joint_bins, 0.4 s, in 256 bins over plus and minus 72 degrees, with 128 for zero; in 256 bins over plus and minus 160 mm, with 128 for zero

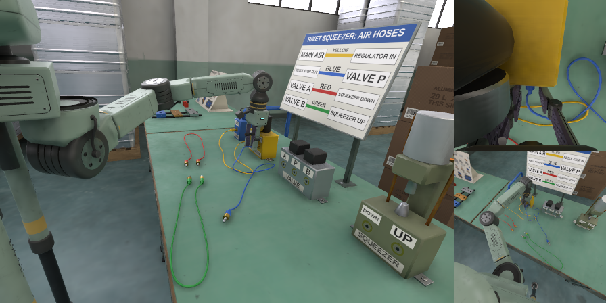R joints -47 101 85 76 84 100 161, 818 98 61, 0 7 -100, -20 -98 -7, 29. Torso joints 581. Base. Camera 246 -564 382, 52 76 -38, 83 -55 4

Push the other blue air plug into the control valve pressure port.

128 129 127 128 127 129 128 65 128 128 128 128
